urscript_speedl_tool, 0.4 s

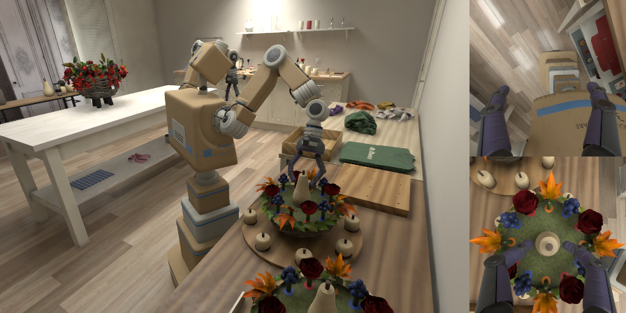R 213 448 769, -23 90 -38, -85 0 52, 49, tips 0 -33 146, 0 33 146. L -23 333 1472, 0 100 0, 49 0 -87, 126, tips 0 75 146, 0 -74 147. Base. Camera 648, -2 42 91, 100 4 0

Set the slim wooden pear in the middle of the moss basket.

speedl(in_tool([0.013, 0.001, -0.025, 0.00, 0.00, 0.00]), a=5) # right
rq_move(157) # right
set_thumb([0.000, 0.000, 0.000]) # right
set_index([0.000, 0.000, 0.000]) # right
speedl(in_tool([0.000, 0.000, 0.000, 0.00, 0.00, 0.00]), a=5) # left
rq_move(0) # left
set_thumb([0.000, 0.000, 0.000]) # left
set_index([0.000, 0.000, 0.000]) # left
set_base([0.000, 0.000, 0.000])
